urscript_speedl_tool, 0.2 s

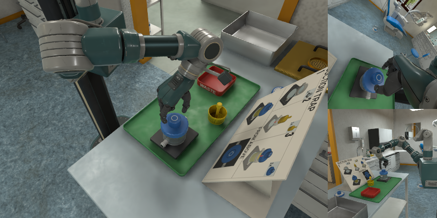R 15 518 400, 1 100 0, -84 1 -55, 36, tips 15 12 124, 15 82 125, 6 43 74, -10 40 66, -22 39 60. Camera 662, -3 77 63, 100 4 0

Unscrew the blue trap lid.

speedl(in_tool([-0.003, 0.004, 0.056, 0.00, 0.01, 0.54]), a=5)
rq_move(164)
set_thumb([0.000, 0.010, 0.000])
set_index([-0.002, -0.014, 0.002])
set_middle([0.000, 0.000, 0.000])
set_ring([0.000, 0.000, 0.000])
set_little([0.000, 0.000, 0.000])
